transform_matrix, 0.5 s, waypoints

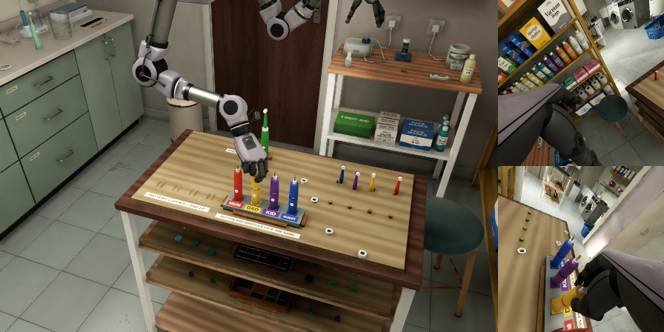R 328 -380 152, 1 0 -100, 81 -59 1, 19, tips 14 29 124, 22 63 125, 5 63 125, -11 40 64, -27 38 57. L 520 278 460, 0 0 -100, -100 0 0, 96, tips 15 12 123, 26 -105 124, 5 -106 125, -16 -106 122, -40 -102 103. Base. Camera 679 -1402 953, -28 77 -58, 94 35 0
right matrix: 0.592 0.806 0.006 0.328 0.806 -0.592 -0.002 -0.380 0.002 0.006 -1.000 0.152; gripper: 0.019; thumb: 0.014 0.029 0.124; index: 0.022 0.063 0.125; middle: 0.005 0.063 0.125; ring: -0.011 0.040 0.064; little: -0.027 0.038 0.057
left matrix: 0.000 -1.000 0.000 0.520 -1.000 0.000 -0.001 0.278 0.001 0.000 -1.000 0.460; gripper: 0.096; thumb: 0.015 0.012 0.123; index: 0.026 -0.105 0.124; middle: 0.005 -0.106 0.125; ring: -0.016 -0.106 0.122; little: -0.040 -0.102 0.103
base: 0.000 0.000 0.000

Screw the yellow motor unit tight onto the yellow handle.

right matrix: 0.996 -0.093 0.006 0.328 -0.093 -0.996 0.000 -0.378 0.006 -0.001 -1.000 0.149; gripper: 0.004; thumb: 0.016 0.041 0.121; index: 0.021 0.057 0.124; middle: 0.005 0.060 0.123; ring: -0.011 0.040 0.059; little: -0.027 0.038 0.054
left matrix: 0.000 -1.000 0.000 0.520 -1.000 0.000 0.000 0.278 0.000 0.000 -1.000 0.461
